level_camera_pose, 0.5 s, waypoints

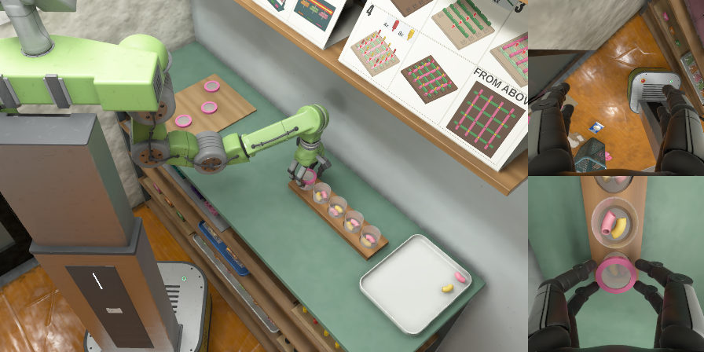R 122 1268 1027, 0 100 0, -78 0 -63, 53, tips 19 -34 146, 18 35 146, -18 34 146, -18 -34 146. L -848 1266 1180, 0 100 0, 100 0 -2, 126, tips 18 74 147, 18 -74 147, -18 -74 147, -18 74 147. Base. Camera 1333, -1 78 63, 100 1 0
R530817507500600500422500437053t500500500i500500500m500500500r500500500 L288816545500600500600500498126t500500500i500500500m500500500r500500500 B500500500

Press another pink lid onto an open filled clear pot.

R523811515500600500422500437058t499497500i500502500m500503500r500497500 L288817545500600500600500498126
